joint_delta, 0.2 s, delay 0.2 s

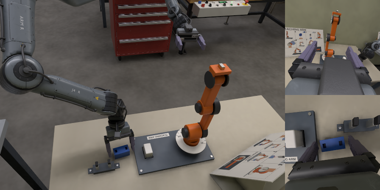R joints 45 40 -97 86 -35 -53 -30, 437 -265 755, 36 -24 -90, -54 -84 0, 94. L joints -5 62 -35 116 8 16 45, 466 181 1086, 68 -73 0, -73 -68 0, 94. Torso joints 543. Base. Camera 748 -575 1558, -40 57 -72, 79 61 5

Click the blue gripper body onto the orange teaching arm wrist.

R500501500500501501499461 B500500500
